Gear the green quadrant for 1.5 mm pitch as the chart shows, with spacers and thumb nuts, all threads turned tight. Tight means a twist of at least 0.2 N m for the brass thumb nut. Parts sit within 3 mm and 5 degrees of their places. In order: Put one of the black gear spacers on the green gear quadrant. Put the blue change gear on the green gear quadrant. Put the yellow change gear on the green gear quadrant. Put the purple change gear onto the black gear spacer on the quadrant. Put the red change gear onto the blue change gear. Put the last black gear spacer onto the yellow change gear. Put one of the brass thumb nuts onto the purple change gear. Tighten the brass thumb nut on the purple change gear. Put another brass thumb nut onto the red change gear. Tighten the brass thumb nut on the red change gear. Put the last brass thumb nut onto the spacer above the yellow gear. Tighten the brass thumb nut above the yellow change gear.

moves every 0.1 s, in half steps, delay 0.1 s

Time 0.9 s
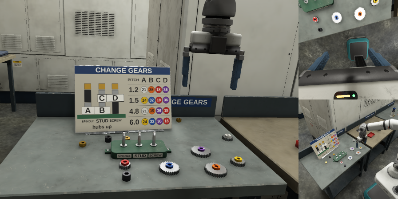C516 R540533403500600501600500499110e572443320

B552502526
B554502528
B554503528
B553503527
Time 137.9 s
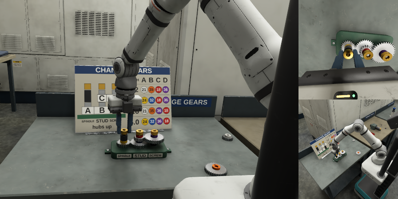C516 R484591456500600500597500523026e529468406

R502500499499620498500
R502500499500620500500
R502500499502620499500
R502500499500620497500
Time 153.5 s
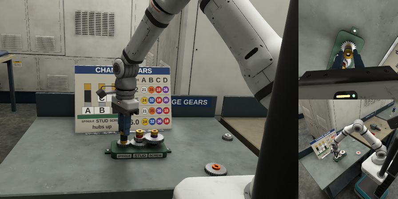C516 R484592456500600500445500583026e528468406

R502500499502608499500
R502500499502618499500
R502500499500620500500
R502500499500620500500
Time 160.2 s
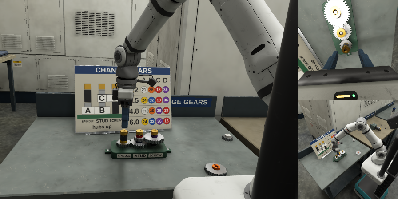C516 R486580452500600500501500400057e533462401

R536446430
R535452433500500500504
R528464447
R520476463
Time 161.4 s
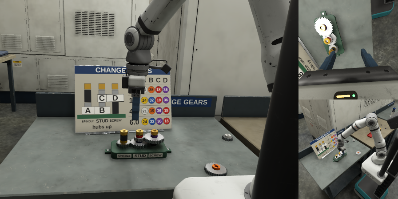C516 R494567436500600500501500400070e545449385

hold
hold
hold
hold
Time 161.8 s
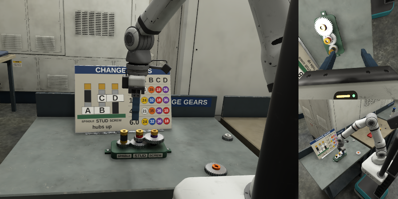C516 R494567436500600500501500400070e545449385

done
